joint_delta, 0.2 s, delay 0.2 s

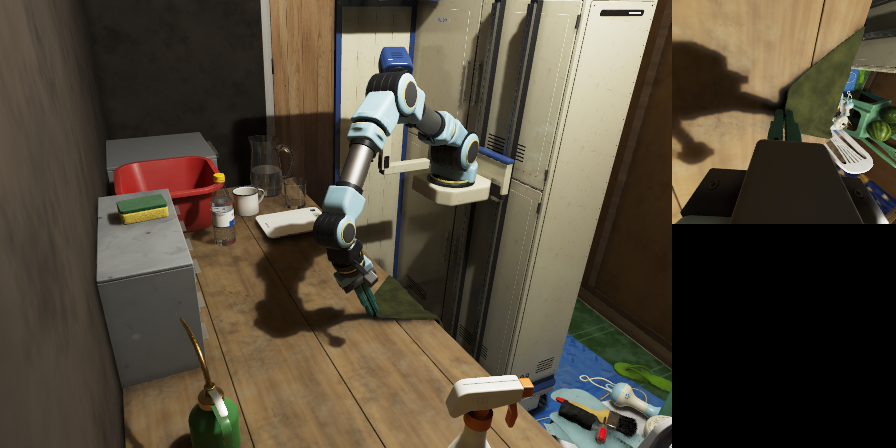R joints 65 55 11 82 3 65 119, 481 -564 21, -2 41 -91, -3 91 41, 3. Torso joints 614. Camera 1288 -1018 676, -82 37 -43, 40 92 1

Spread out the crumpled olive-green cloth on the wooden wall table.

R500500500500500500500502
